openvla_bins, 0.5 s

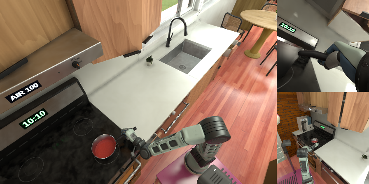R -114 284 1010, -70 2 72, -31 -91 -27, 0, tips 9 35 102, 17 31 100, 4 39 104, -10 38 102, -24 39 91. Camera 1946, -2 -66 -76

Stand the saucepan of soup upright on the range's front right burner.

128 130 130 132 135 122 0 128 127 129 129 126 127 128 128 128 128 128 128 128 128 128
